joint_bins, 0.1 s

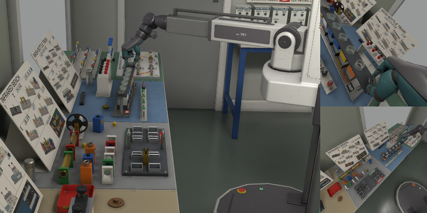R joints 13 88 199 31 -66 -58, 789 -78 117, 0 0 -100, 80 61 0, 5, tips 15 29 121, 16 65 123, 6 34 82, -8 30 74, -17 31 65. Torso joints 640. Base. Camera 62 2127 849, 23 -90 -38, -96 -26 3

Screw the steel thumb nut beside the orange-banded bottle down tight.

122 128 118 97 142 187 0 129 129 129 128 128 128 128 128 126 128 127 127 127 128 127 128 128 128 128
